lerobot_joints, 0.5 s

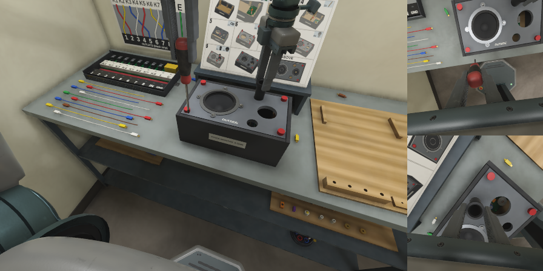R joints 117 6 -114 74 -59 80 119, 658 22 992, 0 0 -100, -86 -51 0, 41. L joints 147 37 -121 111 133 -84 59, 475 199 1136, 0 0 -100, 0 -100 0, 28. Torso joints 601. Base. Camera 128 28 1321, 60 22 -77, 34 -94 0
{"right_j1.pos": 116.7, "right_j2.pos": 5.7, "right_j3.pos": -113.6, "right_j4.pos": 73.8, "right_j5.pos": -58.6, "right_j6.pos": 79.6, "right_j7.pos": 118.8, "right_grip.pos": 32, "left_j1.pos": 147.3, "left_j2.pos": 37.2, "left_j3.pos": -121.0, "left_j4.pos": 111.5, "left_j5.pos": 133.2, "left_j6.pos": -84.3, "left_j7.pos": 59.3, "left_grip.pos": 22, "t1.pos": 600.5, "forward.pos": 0.0, "left.pos": 0.0, "turn_left.pos": 0.0}

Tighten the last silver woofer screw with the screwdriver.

{"right_j1.pos": 114.1, "right_j2.pos": 5.8, "right_j3.pos": -115.0, "right_j4.pos": 75.8, "right_j5.pos": -60.7, "right_j6.pos": 76.1, "right_j7.pos": 120.2, "right_grip.pos": 24, "left_j1.pos": 147.3, "left_j2.pos": 37.2, "left_j3.pos": -121.0, "left_j4.pos": 111.4, "left_j5.pos": 133.3, "left_j6.pos": -84.4, "left_j7.pos": 59.3, "left_grip.pos": 14, "t1.pos": 600.5, "forward.pos": 0.0, "left.pos": 0.1, "turn_left.pos": 0.0}
